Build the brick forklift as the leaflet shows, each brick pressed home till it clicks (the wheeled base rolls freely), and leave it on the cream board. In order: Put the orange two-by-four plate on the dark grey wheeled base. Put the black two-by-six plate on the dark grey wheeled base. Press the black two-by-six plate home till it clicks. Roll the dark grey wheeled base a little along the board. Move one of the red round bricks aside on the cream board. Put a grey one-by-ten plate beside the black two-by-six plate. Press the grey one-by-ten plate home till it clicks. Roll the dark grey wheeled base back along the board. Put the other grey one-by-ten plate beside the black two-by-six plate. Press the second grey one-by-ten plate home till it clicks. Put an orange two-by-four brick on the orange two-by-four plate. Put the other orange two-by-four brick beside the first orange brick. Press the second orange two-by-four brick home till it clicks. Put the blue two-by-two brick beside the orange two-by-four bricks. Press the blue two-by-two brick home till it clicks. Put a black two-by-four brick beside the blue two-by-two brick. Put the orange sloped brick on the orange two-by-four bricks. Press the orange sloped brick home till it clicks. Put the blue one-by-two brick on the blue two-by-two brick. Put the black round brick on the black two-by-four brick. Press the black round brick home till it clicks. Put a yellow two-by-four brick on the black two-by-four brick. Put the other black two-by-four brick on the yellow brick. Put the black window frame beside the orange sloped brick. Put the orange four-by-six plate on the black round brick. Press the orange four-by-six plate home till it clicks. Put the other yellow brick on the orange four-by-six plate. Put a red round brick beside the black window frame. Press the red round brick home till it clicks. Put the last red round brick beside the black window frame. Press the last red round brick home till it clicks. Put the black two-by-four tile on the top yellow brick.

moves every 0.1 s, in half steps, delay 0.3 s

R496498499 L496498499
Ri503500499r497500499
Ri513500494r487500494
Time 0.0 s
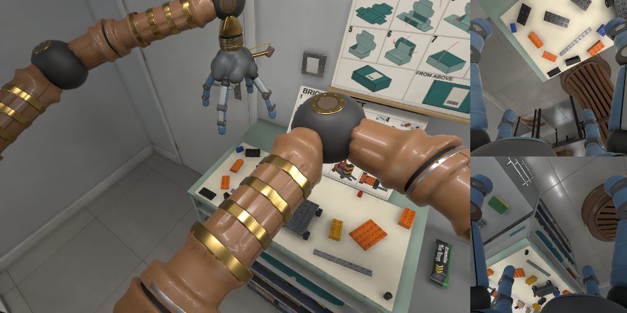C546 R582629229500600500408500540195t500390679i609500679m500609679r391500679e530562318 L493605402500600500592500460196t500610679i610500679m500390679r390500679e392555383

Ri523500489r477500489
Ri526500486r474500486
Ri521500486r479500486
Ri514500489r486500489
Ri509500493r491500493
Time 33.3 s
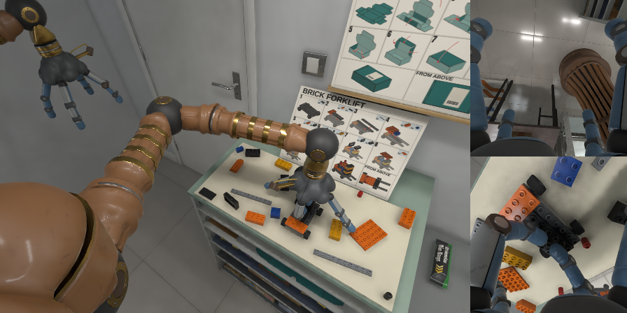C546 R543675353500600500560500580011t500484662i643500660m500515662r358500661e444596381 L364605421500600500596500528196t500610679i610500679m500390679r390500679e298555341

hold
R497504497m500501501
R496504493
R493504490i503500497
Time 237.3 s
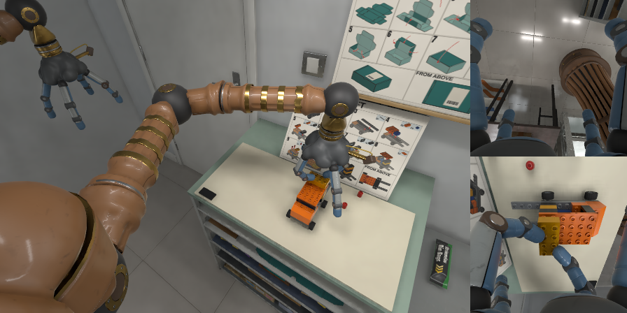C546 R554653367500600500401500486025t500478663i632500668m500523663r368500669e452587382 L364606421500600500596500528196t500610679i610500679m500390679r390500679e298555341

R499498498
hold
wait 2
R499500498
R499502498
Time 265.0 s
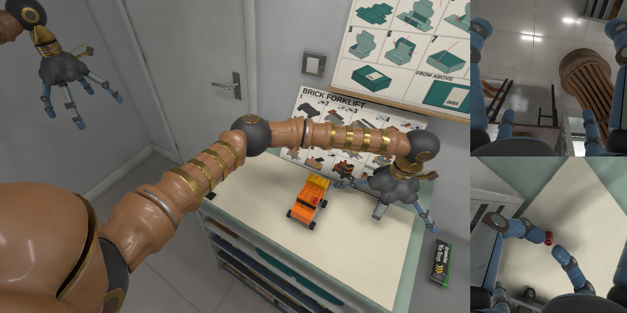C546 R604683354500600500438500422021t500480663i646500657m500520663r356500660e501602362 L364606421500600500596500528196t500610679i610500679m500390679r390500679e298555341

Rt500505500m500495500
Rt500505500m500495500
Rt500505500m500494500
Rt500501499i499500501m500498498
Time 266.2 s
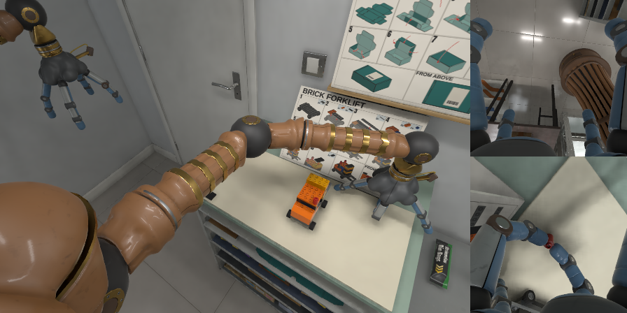C546 R604684354500600500438500422011t500485663i638500665m500516663r363500665e501603362 L364606421500600500596500528196t500610679i610500679m500390679r390500679e298555341

R499472498r503500502
R499450498r503500502
R495430496
R484408497
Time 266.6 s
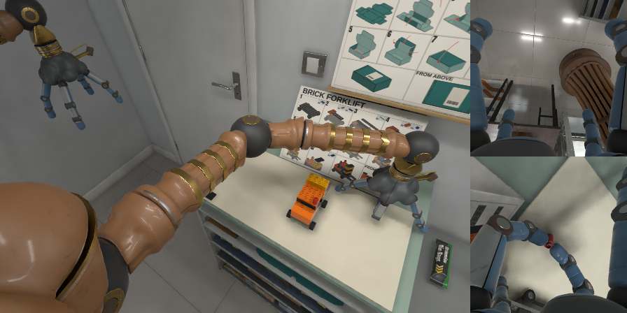C546 R604682354500600500438500422011t500485663i629500671m500516663r366500668e501601363 L364606421500600500596500528196t500610679i610500679m500390679r390500679e298555341

R469394499r502500501
R440400499500498500500
R409420498r502500501
R385452500499498502500r503500501e404494545
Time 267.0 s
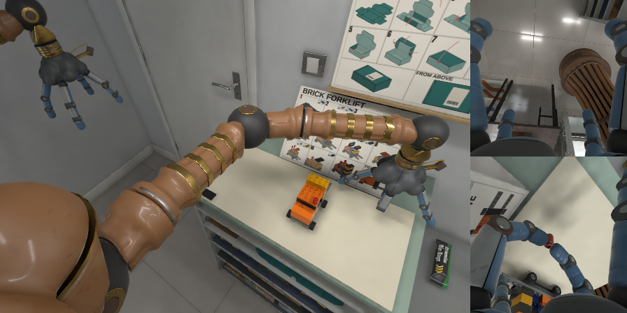C546 R602665354500600500438500422011t500485663i629500671m500516663r369500669e497591366 L364606421500600500596500528196t500610679i610500679m500390679r390500679e298555341

R377482501
R372498502497498503500
R370500502
R373502498499498504500
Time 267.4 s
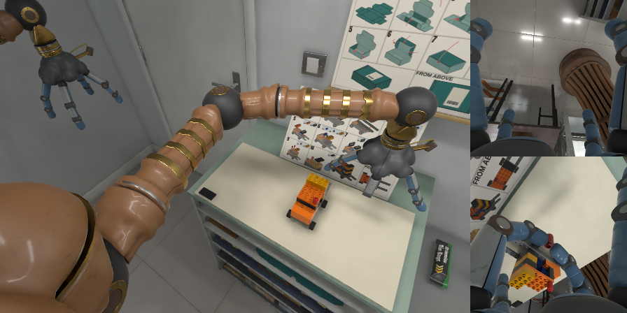C546 R581651355501600501439502421011t500485663i629500671m500516663r373500671e476588376 L363606421500600500596500528196t500610679i610500679m500390679r390500679e298555341

R380506498
R398510499497498503500
R421514500e422524502
R451516498
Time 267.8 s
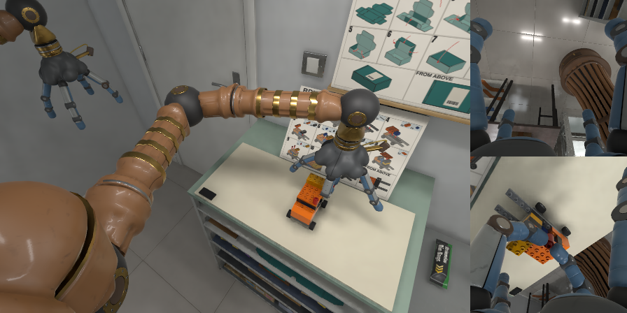C546 R554651355501600501440502420011t500485663i629500671m500516663r373500671e450589382 L364606421500600500596500528196t500610679i610500679m500390679r390500679e298554341

R474516497
R490510497
hold
hold
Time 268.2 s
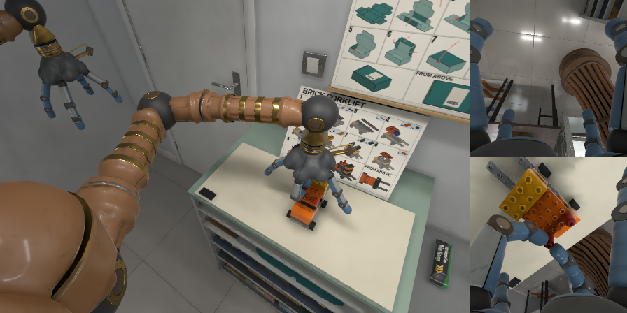C546 R539654356500600500440500420011t500485663i629500671m500516663r373500671e439592382 L363606421500600500596500528196t500610679i610500679m500390679r390500679e298554341

hold
R497500497504500501500
R499502498
R501502498504500501500
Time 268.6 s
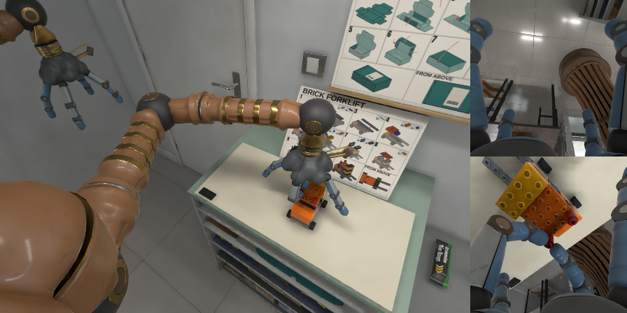C546 R538655356500600500440500420011t500485663i629500671m500516663r373500671e439592382 L364606421500600500596500528196t500610679i610500679m500390679r390500679e298554341

R501502498
R499500498
hold
hold
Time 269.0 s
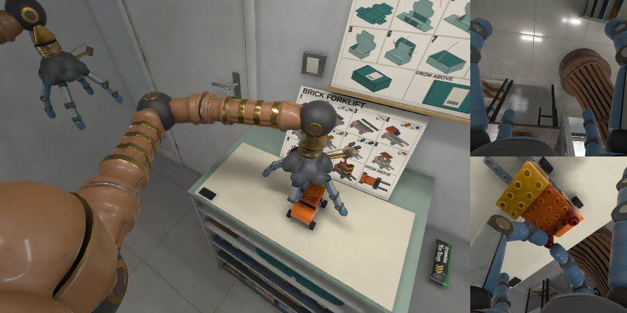C546 R538656356499600502440501420011t500485663i629500671m500516663r373500671e440592382 L364606421500600500596500528196t500610679i610500679m500390679r390500679e298554341

hold
R499500498
hold
R499502498
R499504498
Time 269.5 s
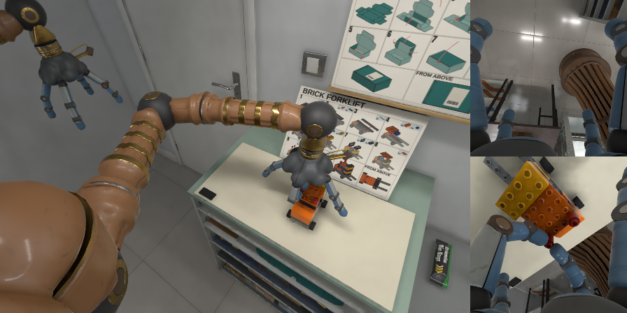C546 R538657356499600502440501420011t500485663i629500671m500516663r373500671e440592382 L364606421500600500596500528196t500610679i610500679m500390679r390500679e298554341

hold
hold
hold
R499496496
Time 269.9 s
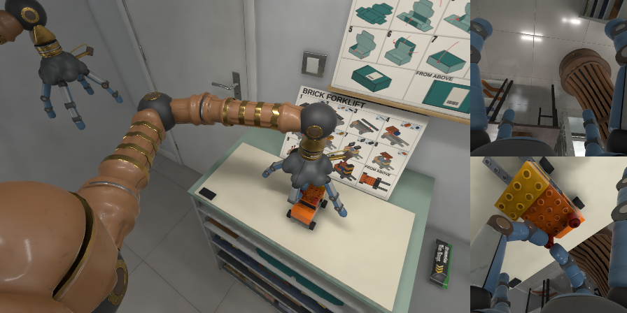C546 R538657356499600502440501420011t500485663i629500671m500516663r373500671e440592382 L363606421500600500596500528196t500610679i610500679m500390679r390500679e298554341

R499494496m500496498r500500501
R499494498
R498496499502500501500
hold
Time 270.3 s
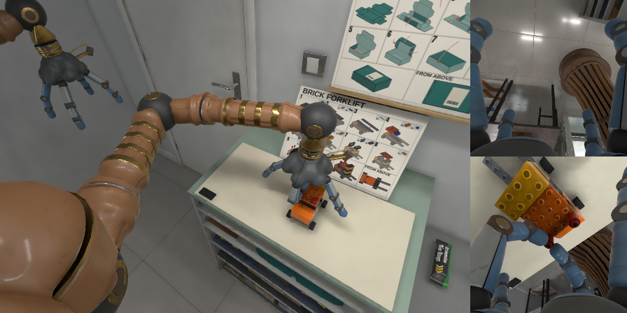C546 R538657356499600502440501420011t500485663i629500671m500516663r373500671e440592382 L364606421500600500596500528196t500610679i610500679m500390679r390500679e298554341

hold
hold
R501498496
hold
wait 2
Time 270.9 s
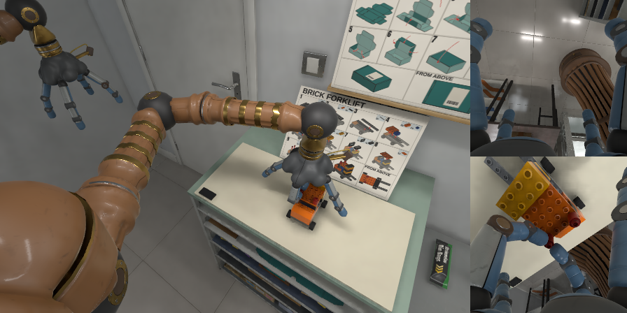C546 R538657356498600503440502420011t500485663i629500671m500516663r373500672e440591382 L364606421500600500596500528196t500610679i610500679m500390679r390500679e298554341

hold
hold
R501500498
R501502498
R499504498
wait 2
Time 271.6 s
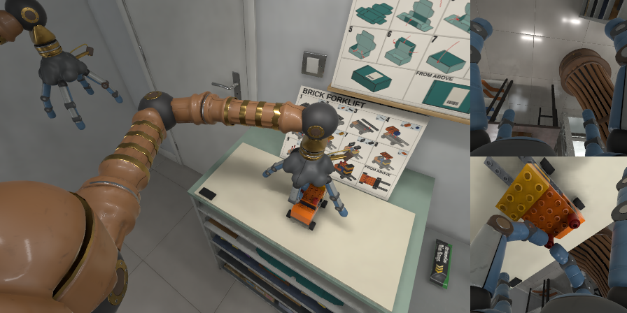C546 R539657356498600503441502420011t500485663i629500671m500516663r373500672e440592382 L364606421500600500596500528196t500610679i610500679m500390679r390500679e298554341

hold
hold
R499502498t500506495m500493496r499500499
Rt500509493i505500496m500488493r501500500
R497504497t500510493i503500498m500487492r503500501
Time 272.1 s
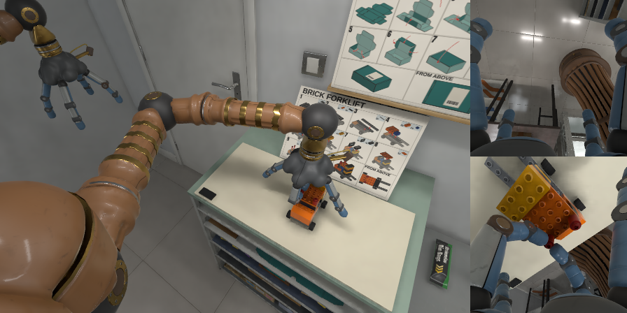C546 R539657356498600503440502420011t500485663i629500671m500516663r373500672e440592382 L363606421500600500596500528196t500610679i610500679m500390679r390500679e298554341

Rt500509493i502500499r506500503
R499504498i502500499r507500504
R498506499i501500499r507500504
R499508498
